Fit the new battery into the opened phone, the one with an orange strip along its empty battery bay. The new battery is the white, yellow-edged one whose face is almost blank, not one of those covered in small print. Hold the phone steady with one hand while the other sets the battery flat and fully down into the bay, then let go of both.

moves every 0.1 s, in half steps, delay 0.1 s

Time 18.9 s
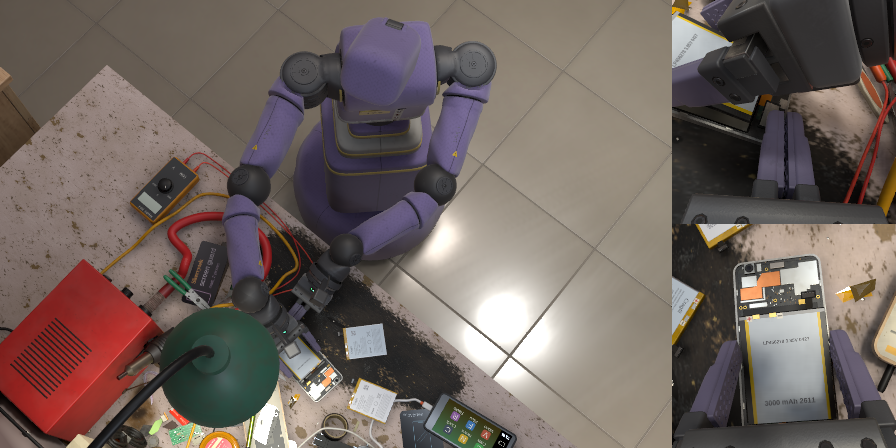C571 R478926328548571449427500432061e453900409 L469928346439538431422481559001e542913415

R504500509
hold
hold
hold
R502500506499502503500
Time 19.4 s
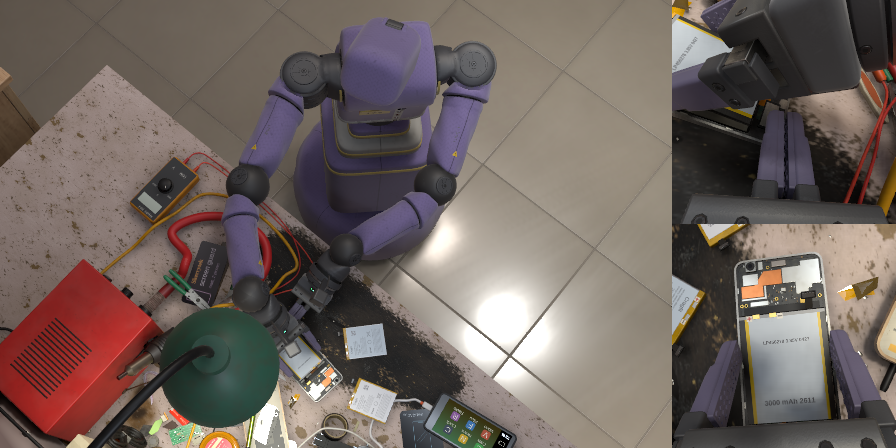C571 R479927329548571449427500432061e452900409 L469928346439538431422481559001e542913415

R502502506
R503502507
R501502508
R500502506
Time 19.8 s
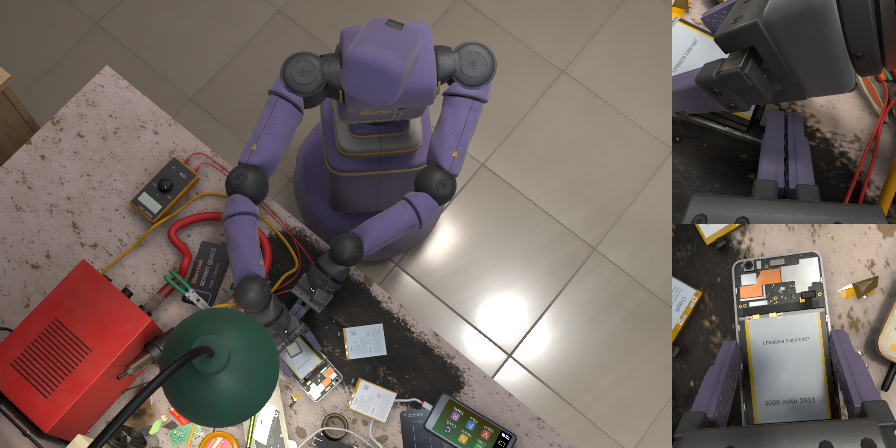C571 R479927329547572449426499432061e452900410 L469928346439538431422481559001e542913415

R502502506
hold
R502498506500500500510
R502498506
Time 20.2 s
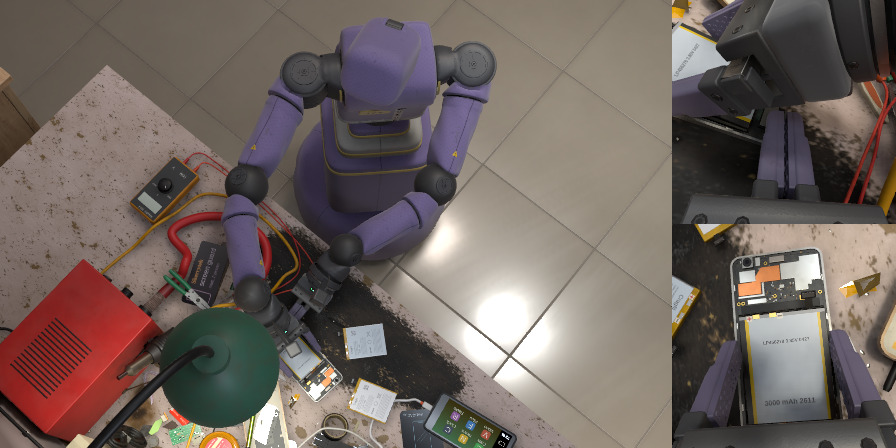C571 R478928329547572449426499432061e451901410 L469928346439538431422481559001e542913415

hold
hold
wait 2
R502494506
R502490506500500500469
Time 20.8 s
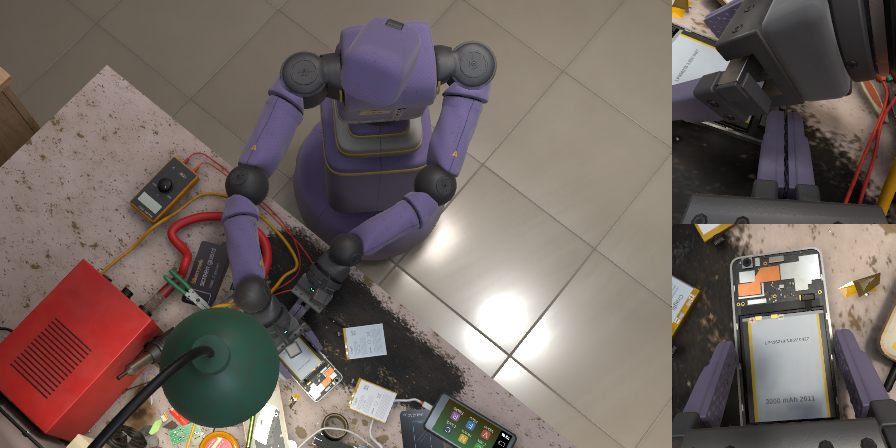C571 R478928329547572449427500432068e452901410 L469928346439538431422481559001e542913415

R503492507503500503500
R503496507507500506500
R503498507507500506500
R503500507505500507500
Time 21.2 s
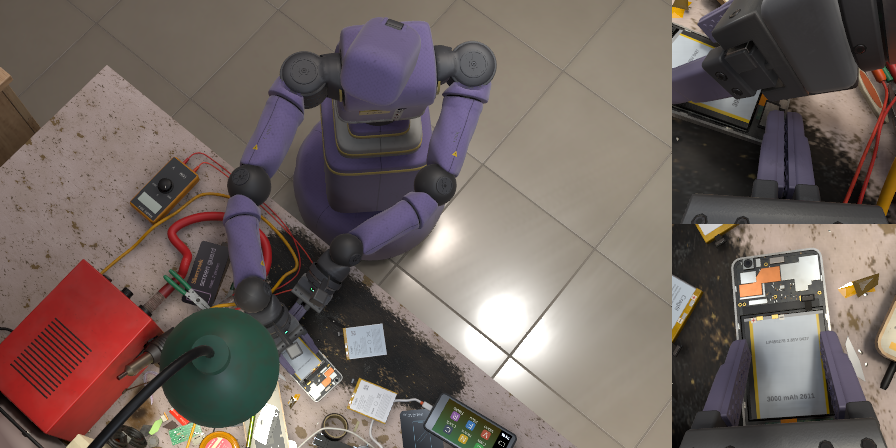C571 R478927329546574451426500432041e453899409 L469928346439538431422481559001e542913415

R503502507
R503506507
R503508507
R503506507
